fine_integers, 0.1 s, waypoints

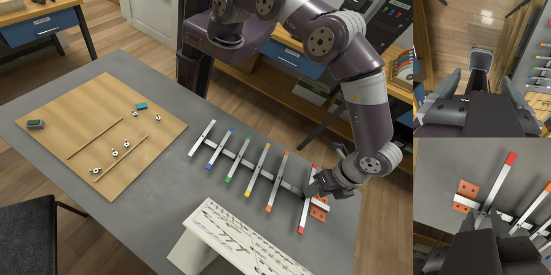R 566 -397 62, 1 0 -100, -77 -64 -1, 38. L 350 25 321, 0 0 -100, 0 -100 0, 94. Base. Camera 323 -799 593, -20 54 -81, 82 55 16
56579,-39713,6224,-28371,13358,-88,3844,34980,2522,32131,-31399,-3,3,9400,0,0,0

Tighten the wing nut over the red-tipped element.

56583,-39771,6256,-31171,3305,-160,3843,34917,2570,32055,-31409,-3,-12,9400,83,-2,0
